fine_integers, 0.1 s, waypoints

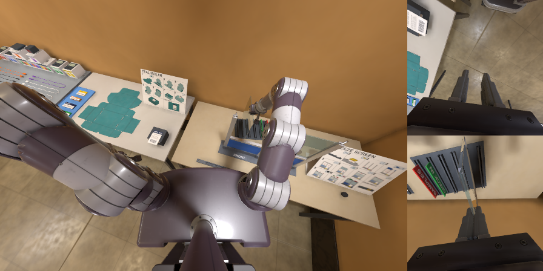R 590 -341 1017, 42 -2 -91, 8 100 1, 5. L 173 382 1130, 3 22 -98, -100 -1 -4, 28. Base. Head 0 62. Camera 8 -1 1777, 47 0 -88, 0 -100 0
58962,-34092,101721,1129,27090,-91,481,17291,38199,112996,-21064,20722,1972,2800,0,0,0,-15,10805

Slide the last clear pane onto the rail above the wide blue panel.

58853,-34027,103998,1097,27051,-86,0,17206,38221,112988,-21065,20744,2034,2800,-6,58,0,9,10792
